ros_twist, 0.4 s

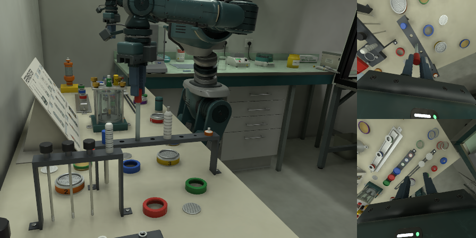R 359 -418 329, 0 0 -100, -53 -85 0, 34. L 416 571 266, 0 1 -100, -70 -71 0, 17. Base. Camera 569 1323 449, -32 -89 -32, -95 32 5

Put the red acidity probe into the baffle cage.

right_twist: {linear: {x: 0.000, y: 0.000, z: 0.000}, angular: {x: 0.00, y: 0.00, z: 0.00}}
right_gripper: {position: 0.034}
left_twist: {linear: {x: 0.003, y: -0.073, z: 0.074}, angular: {x: 0.00, y: 0.00, z: -0.18}}
left_gripper: {position: 0.000}
cmd_vel: {linear: {x: 0.000, y: 0.000}, angular: {z: 0.000}}
